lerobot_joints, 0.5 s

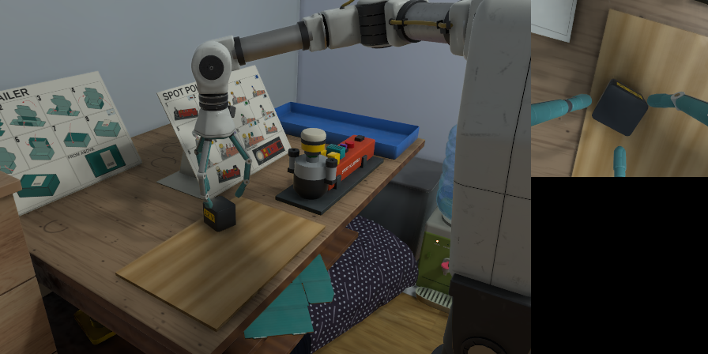R joints 90 40 -101 80 -90 77 55, 593 -173 833, 0 0 -100, -97 24 0, 76, tips 0 -45 200, 38 22 200, -38 22 200. Torso joints 337. Base. Camera -3 468 1297, 53 -73 -44, -81 -59 0
{"j1.pos": 90.0, "j2.pos": 39.6, "j3.pos": -100.8, "j4.pos": 80.4, "j5.pos": -90.2, "j6.pos": 77.3, "j7.pos": 54.8, "grip.pos": 43, "thumb_x.pos": 0.0, "thumb_y.pos": -44.5, "thumb_z.pos": 199.6, "index_x.pos": 38.1, "index_y.pos": 22.3, "index_z.pos": 199.6, "middle_x.pos": -38.1, "middle_y.pos": 22.4, "middle_z.pos": 199.6, "t1.pos": 337.1, "forward.pos": 0.0, "left.pos": 0.0, "turn_left.pos": 0.0}

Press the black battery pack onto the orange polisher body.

{"j1.pos": 87.5, "j2.pos": 39.0, "j3.pos": -101.4, "j4.pos": 79.0, "j5.pos": -91.5, "j6.pos": 74.8, "j7.pos": 54.6, "grip.pos": 36, "thumb_x.pos": 0.0, "thumb_y.pos": -37.7, "thumb_z.pos": 199.6, "index_x.pos": 32.6, "index_y.pos": 18.8, "index_z.pos": 199.6, "middle_x.pos": -32.6, "middle_y.pos": 18.9, "middle_z.pos": 199.6, "t1.pos": 337.1, "forward.pos": 0.1, "left.pos": 0.1, "turn_left.pos": 0.0}
